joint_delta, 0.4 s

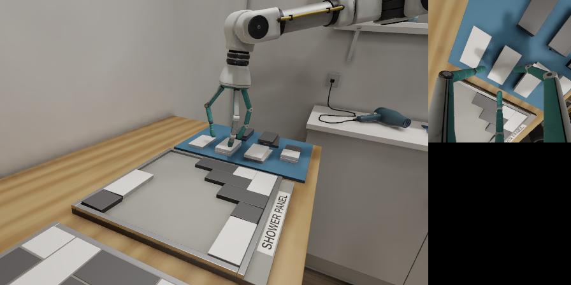R joints 90 64 -105 99 87 -74 -141, 564 -420 58, 2 0 -100, -100 5 -2, 75, tips 0 -44 200, 38 22 199, -38 22 199. Torso joints 463. Base. Camera 373 253 303, 30 -88 -36, -93 -35 8

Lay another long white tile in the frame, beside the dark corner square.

R493515504485506492469501t500500500i499501500m500500500 T502 B500500500
